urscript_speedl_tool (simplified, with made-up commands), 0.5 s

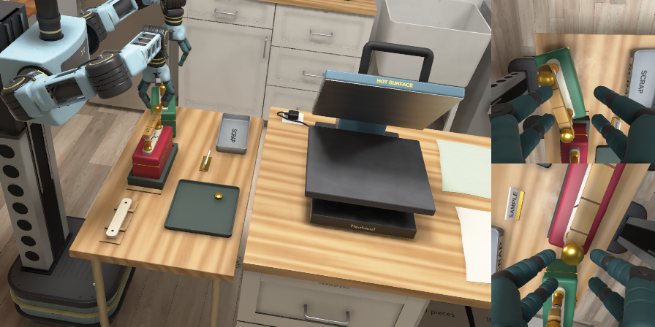R -211 874 1413, 0 100 0, -97 0 -23, 36, tips 19 -26 131, 19 26 131, -19 26 131, -19 -26 131. L -182 836 1638, 0 100 0, 99 0 -13, 44, tips 19 30 131, 19 -30 131, -19 -30 131, -19 30 131. Base. Camera 1090, 5 61 79, 100 -9 0

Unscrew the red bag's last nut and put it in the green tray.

right: speedl(in_tool([0.010, -0.027, 0.009, 0.01, 0.00, 1.49]), a=5)
right: rq_move(172)
right: set_thumb([0.000, 0.000, 0.000])
right: set_index([0.000, 0.000, 0.000])
right: set_middle([0.000, 0.000, 0.000])
right: set_ring([0.000, 0.000, 0.000])
left: speedl(in_tool([0.000, 0.000, 0.000, 0.00, 0.00, 0.00]), a=5)
left: rq_move(155)
left: set_thumb([0.000, 0.000, 0.000])
left: set_index([0.000, 0.000, 0.000])
left: set_middle([0.000, 0.000, 0.000])
left: set_ring([0.000, 0.000, 0.000])
set_base([0.000, 0.000, 0.000])
